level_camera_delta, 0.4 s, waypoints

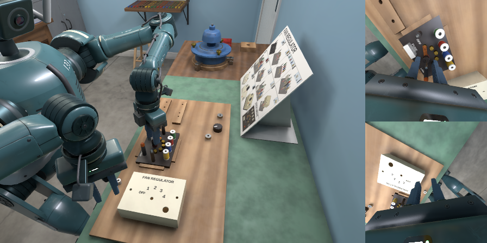R -175 409 252, 0 100 0, -88 0 -47, 27. L -108 487 495, 0 100 -2, 62 -1 -78, 30. Base. Camera 548, -2 65 76, 100 3 0

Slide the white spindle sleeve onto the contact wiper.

R484548578500500500500 L506428524500500500499 B500500500
